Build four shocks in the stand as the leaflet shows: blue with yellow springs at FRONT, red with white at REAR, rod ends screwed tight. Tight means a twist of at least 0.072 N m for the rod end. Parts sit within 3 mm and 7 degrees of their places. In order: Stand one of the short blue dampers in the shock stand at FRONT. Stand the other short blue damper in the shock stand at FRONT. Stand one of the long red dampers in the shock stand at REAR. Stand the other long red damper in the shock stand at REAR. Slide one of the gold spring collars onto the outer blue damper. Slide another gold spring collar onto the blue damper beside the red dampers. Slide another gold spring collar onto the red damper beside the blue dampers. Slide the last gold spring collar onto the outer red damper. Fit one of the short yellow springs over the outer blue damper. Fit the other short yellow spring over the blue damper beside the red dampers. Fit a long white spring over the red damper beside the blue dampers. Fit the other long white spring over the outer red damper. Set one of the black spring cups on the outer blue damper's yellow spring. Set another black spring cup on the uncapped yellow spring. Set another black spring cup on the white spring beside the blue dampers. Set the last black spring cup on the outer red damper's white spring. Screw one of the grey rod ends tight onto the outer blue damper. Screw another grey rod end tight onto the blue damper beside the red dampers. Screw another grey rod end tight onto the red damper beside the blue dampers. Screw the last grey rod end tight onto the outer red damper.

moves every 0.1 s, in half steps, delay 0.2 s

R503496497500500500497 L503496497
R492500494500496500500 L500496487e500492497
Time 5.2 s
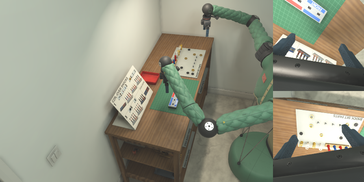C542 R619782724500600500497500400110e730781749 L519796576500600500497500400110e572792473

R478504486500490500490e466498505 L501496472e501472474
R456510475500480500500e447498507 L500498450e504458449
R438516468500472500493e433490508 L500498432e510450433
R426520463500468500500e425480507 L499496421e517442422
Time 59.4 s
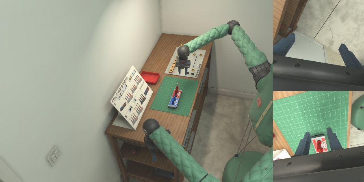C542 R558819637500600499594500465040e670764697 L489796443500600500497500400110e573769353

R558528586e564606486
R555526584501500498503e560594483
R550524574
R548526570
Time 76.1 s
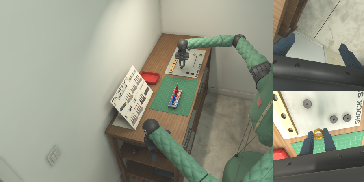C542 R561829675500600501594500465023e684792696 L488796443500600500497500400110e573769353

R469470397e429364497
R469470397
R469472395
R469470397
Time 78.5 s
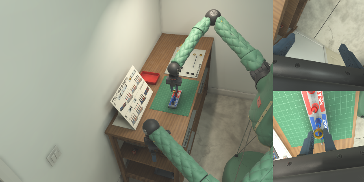C542 R534822590500600500594500465023e619718670 L488796443500600500497500400110e573769353

R503534500
R501524498
R501518498
R504520498
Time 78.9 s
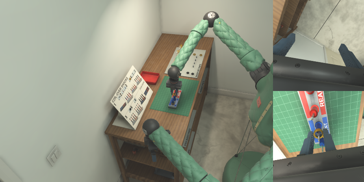C542 R534831590500600500594500465023e616722670 L488796443500600500497500400110e573769353

R503526500
R503532500
R501528498
R501518498
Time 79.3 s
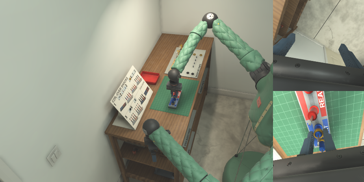C542 R534836590500600500594500465023e614723670 L489796443500600500497500400110e573769353

R503506500
hold
hold
R501496498
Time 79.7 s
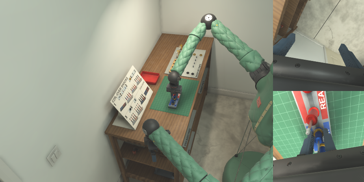C542 R534842590500600500594500465023e612725669 L488796443500600500497500400110e573769353

hold
R501498498500500500521
hold
hold
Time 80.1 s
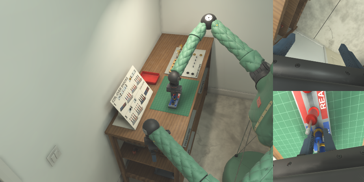C542 R534841590500600500594500465023e612725669 L488796443500600500497500400110e573769353

hold
hold
hold
R503476500
R503454500
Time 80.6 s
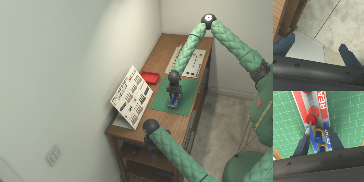C542 R534842590500600500594500465044e612725669 L488796443500600500497500400110e573769353

R503434500e511488502
R505418507
R515424529
R525436553
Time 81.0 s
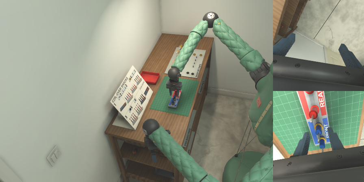C542 R534831590500600500594500465044e616722670 L488796443500600500497500400110e573769353

R535458572
R539478581
R539492586e569552546
R541502588
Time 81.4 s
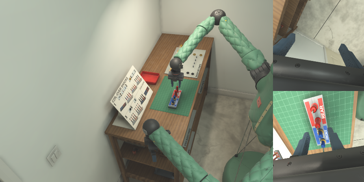C542 R540819603500600500594500465044e631723678 L489796443500600500497500400110e573769353

R543506592
R544506596
R546508600
R546508600
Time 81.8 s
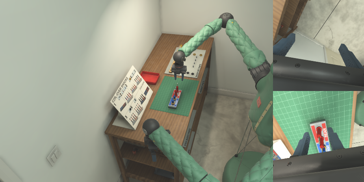C542 R548820623500600499594500465044e651738690 L488796443500600500497500400110e573769353

R546508603
R546510600
R546510600e561634502
R547508598
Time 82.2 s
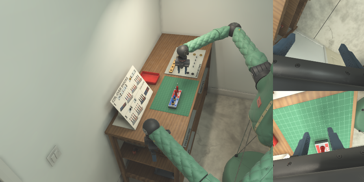C542 R558822645500600499594500465044e671765697 L489796443500600500497500400110e573769353

R547508598
R546508600
R546508600
R548508601e537546484
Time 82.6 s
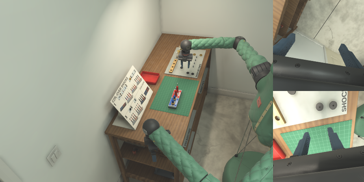C542 R567825667500600499594500465044e686798695 L489796443500600500497500400110e573769353

R548506601
R546506600
R545508599
R546506600
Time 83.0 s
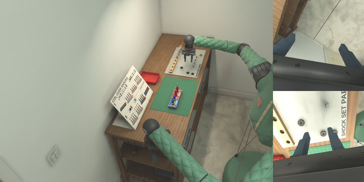C542 R578827689500600499594500465044e696813691 L489796443500600500497500400110e573769353

R545506601e520504496
R545506599e517496499
R543504592e513494500
R539504586e509490502
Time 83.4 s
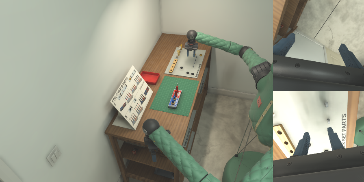C542 R587830712500600499594500465044e702820688 L489796443500600500497500400110e573769353

R537508579e516466509
R536514575e524448512
R532522570e519452511
R529528562e510472506
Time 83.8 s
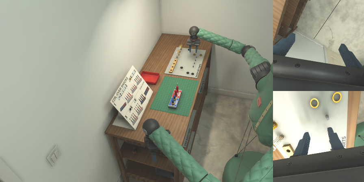C542 R596832730500600499594500465044e707818687 L488796443500600500497500400110e573769353

R520534541e503492503
R510536522
R505520507
R503502500
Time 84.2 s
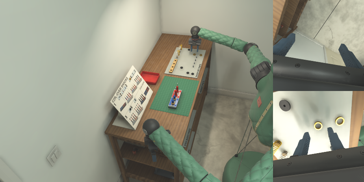C542 R600840742500600499594500465044e711813688 L489796443500600500497500400110e573769353

hold
hold
R501496498
hold
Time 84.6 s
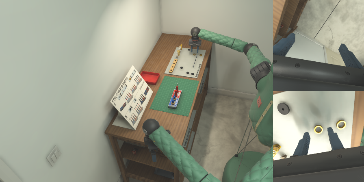C542 R601842743500600500594500465044e712814688 L489796443500600500497500400110e573769353

R500504497
R500520497
R501528496
R501524496
R501514498
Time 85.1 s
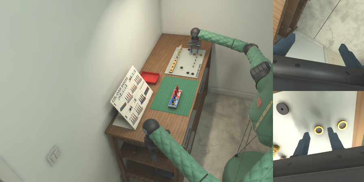C542 R600844742500600500594500465044e712814688 L488796443500600500497500400110e573769353

hold
R503498497
R501496496500500500460
R501496498500500500460
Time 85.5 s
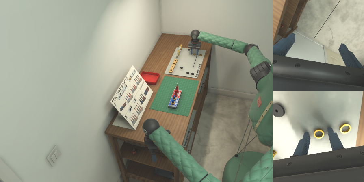C542 R600849742500600500594500465044e712815687 L488796443500600500497500400110e573769353

R501496498500500500460
R503496497500500500464
hold
hold
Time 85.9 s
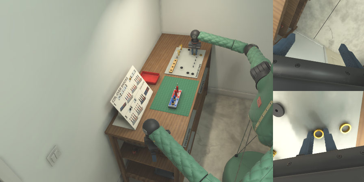C542 R600849742500600500594500465024e712815687 L488796443500600500497500400110e573769353

hold
R501496498
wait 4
R501476496
R499456492
R491440474
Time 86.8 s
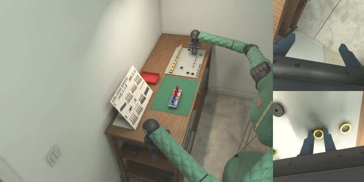C542 R600848742500600500594499465023e712815687 L488796443500600500497500400110e573769353

R481432455e484478510
R474440435e482476511
R468454420e481482510
R463468413e484470513
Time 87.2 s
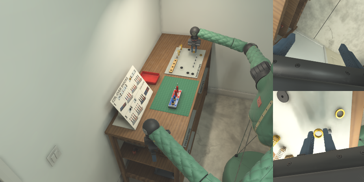C542 R597836735500600500593500465023e711813688 L488796443500600500497500400110e573769353

R463474411e487454515
R460480405e479458516
R460484402e473472513
R460484402e467472514
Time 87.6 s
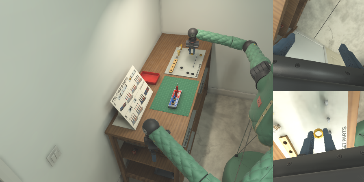C542 R589830716501600501594500465023e709808690 L488796443500600500497500400110e573769353

R458482398e461468514
R458482398e457460516
R458482401e452454517
R460484402e449448517
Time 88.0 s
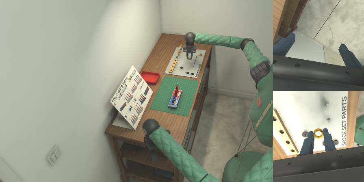C542 R579827695500600500594500465023e703803692 L488796443500600500497500400110e573769353

R458482398
R458484401
R458484401499500502500
R458482398
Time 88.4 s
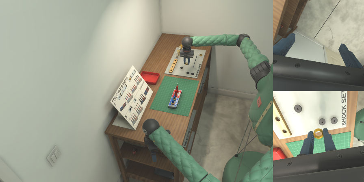C542 R570824674501600500594500465023e694793696 L488796443500600500497500400110e573769353

R458482401
R458482401
R460482402
R460482400
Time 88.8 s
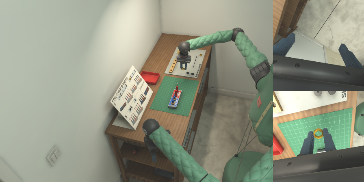C542 R560821652500600501594500465023e680778698 L488796443500600500497500400110e573769353

R458482398
R458482401e399406474
R458482404e398418468
R465486415
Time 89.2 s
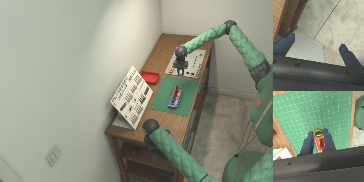C542 R551818630500600501593500464023e662758696 L488796443500600500497500400110e573769353

R469486426
R477488441
R482492453
R482494456
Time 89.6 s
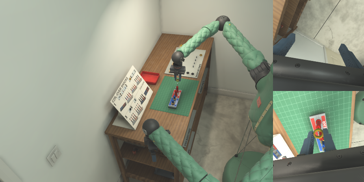C542 R543815613500600500593500465023e645743689 L488796443500600500497500400110e573769353

R484498457
R487506463
R489510472e457494482
R495506485
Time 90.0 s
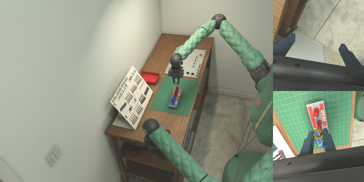C542 R539816604500600500594500465023e635736684 L488796443500600500497500400110e573769353

R500500494
hold
hold
R504514498
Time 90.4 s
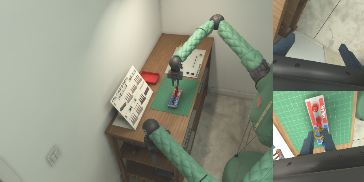C542 R538817601500600500594500465023e631735683 L488796443500600500497500400110e573769353

R506532500
R504544498e476494488
R503544497e472482481
R501534498e473488485
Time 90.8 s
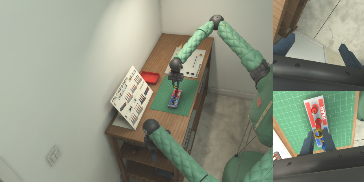C542 R538821601500600500594500465023e631736683 L489796443500600500497500400110e573769353

R503522500e478496489
R504522498e478502492
R503526497
R501536498
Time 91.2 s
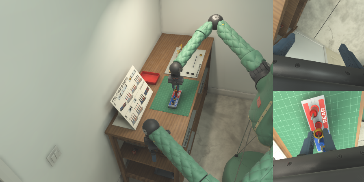C542 R538830601500600500594500465023e628734681 L488796443500600500497500400110e573769353

R501542498e469496484
R501534498e467486480
R501520498e473484482
R504508498e478492486
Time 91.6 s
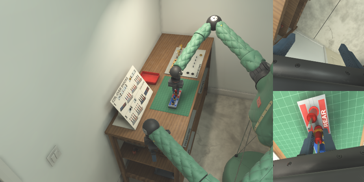C542 R538839601500600500594500465023e625735680 L488796443500600500497500400110e573769353

Re482498490
R503496500
hold
R501496498500500500521
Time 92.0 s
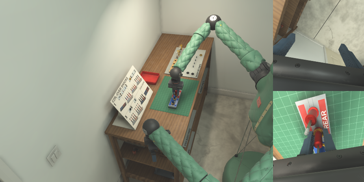C542 R538841601500600500594500465023e624733679 L489796443500600500497500400110e573769353

hold
hold
hold
hold
